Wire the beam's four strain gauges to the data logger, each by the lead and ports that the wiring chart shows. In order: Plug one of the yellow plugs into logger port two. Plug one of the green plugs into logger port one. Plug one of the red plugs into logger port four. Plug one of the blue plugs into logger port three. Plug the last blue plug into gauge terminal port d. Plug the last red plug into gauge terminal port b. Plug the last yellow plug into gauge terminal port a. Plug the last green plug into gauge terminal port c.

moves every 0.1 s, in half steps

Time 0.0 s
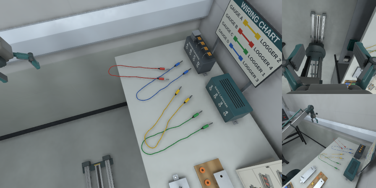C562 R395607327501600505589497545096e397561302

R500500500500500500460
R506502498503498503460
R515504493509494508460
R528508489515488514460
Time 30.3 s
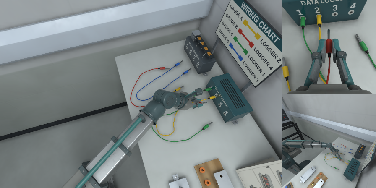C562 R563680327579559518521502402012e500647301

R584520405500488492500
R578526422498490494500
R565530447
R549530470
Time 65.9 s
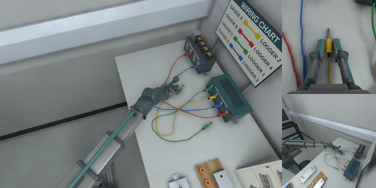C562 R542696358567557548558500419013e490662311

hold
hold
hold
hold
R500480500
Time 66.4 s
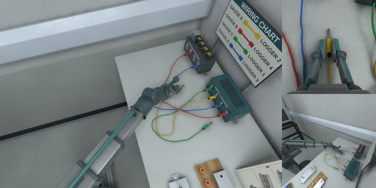C562 R542696358567557548558500419012e490662311

R501458502
R499430511
R499418525500502500500
R501428558501506502500
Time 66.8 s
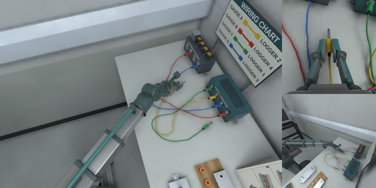C562 R542686360567557548558500419012e490653313

R503448591501512502500
R505470618501514502500
R505484626501516502500
R504494629501518502500
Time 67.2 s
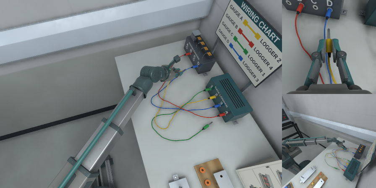C562 R543679377569558543552501415012e490647332

R504498629500518500500
R504502629500520500500
R502506629502520499500
R504512629501522498500
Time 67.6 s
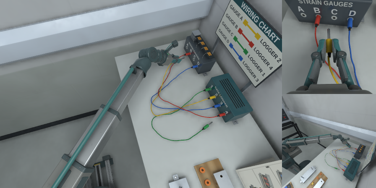C562 R543679399573559535542501409012e490647357

R505518626501522498500
R507526613501520496500
R512532595501518496500
R518534566499512498500
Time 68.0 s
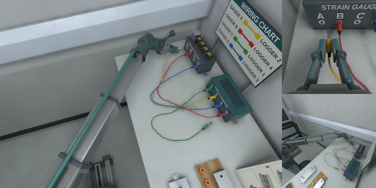C562 R544683417578557526532501405012e489651382

R521530542498508501500
R516522518
hold
R502504501
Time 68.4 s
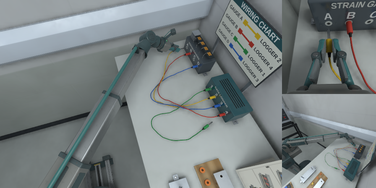C562 R547687424579557522527500404012e492655389

hold
hold
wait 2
R511498503
R523498506499502498500
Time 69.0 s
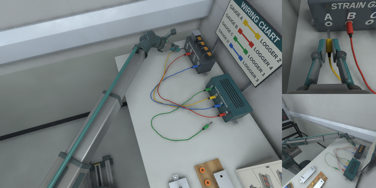C562 R547687424579557522527500404012e492655389

R531498507
R534500508
R534500508
R532500509
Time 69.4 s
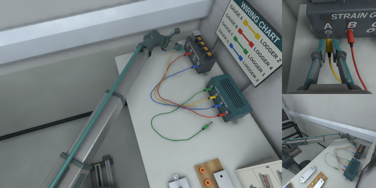C562 R554687426579557521526500404012e497655391

R527500506
R523500508
R521500506
R523500506
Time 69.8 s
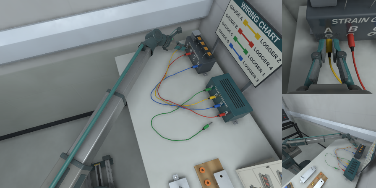C562 R555687427579557521526499403012e499655392

R528502508
R530502510
R532500509
R530500508
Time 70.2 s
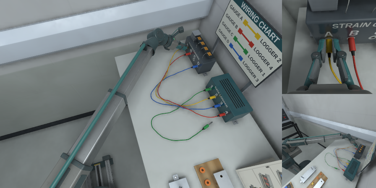C562 R558687427579558521526499404012e502655393

hold
hold
R513500502
R504500501
R500500500
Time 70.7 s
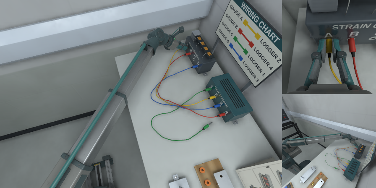C562 R558687427579558521526500404012e502654393

R495500497
R497500497501500498500
R497500497
hold
